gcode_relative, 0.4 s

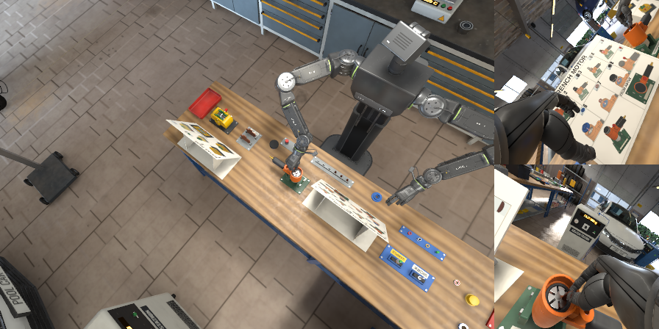R 561 -132 174, 6 18 -98, 99 -16 3, 0, tips 12 32 104, 14 43 105, 6 37 54, -8 35 49, -18 35 44. L 413 346 218, 34 0 -94, -87 37 -31, 58, tips 12 -4 105, 20 -74 106, 5 -75 106, -8 -34 56, -18 -33 50. Base. Camera 996 97 1548, -20 -31 -93, -64 76 -12

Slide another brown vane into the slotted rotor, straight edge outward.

T1 G91 G1 X0.8 Y0.0 Z-12.0
T1 M100 (thumb) -1.0 -8.8 2.4
T1 M100 (index) -0.9 8.3 2.7
T2 G91 G1 X0.0 Y0.0 Z0.0 A0.0 B0.0 C0.0 S58.1
